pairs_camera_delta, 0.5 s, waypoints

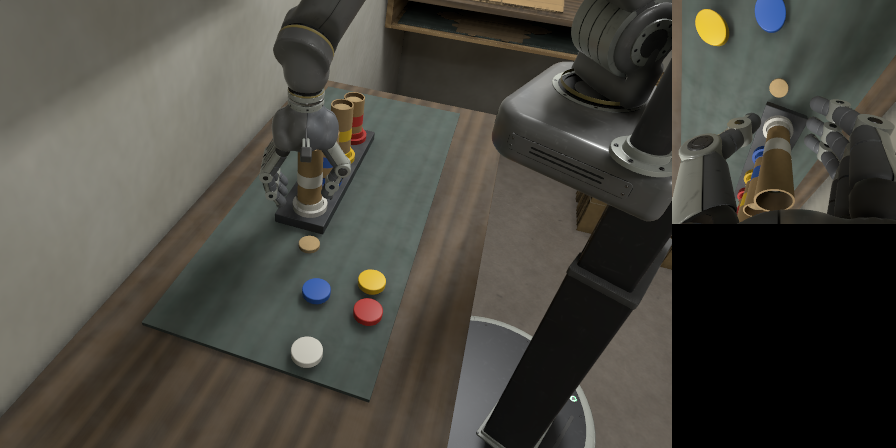R -59 -68 932, -6 74 67, -100 -4 -4, 63, tips 0 -44 176, 30 42 178, 0 42 178, -30 43 178. Base. Camera 720, 5 -74 -67

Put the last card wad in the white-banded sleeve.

position x=+8 y=+84 z=+51 rotation rx=+0.0 ry=-3.2 rz=-2.6 grip=+1 thumb thumb_x=+0 thumb_y=+0 thumb_z=+0 index index_x=+0 index_y=+0 index_z=+0 middle middle_x=+0 middle_y=+0 middle_z=+0 ring ring_x=+0 ring_y=+0 ring_z=+0 | base forward=+0 left=+0 turn_left=+0.0
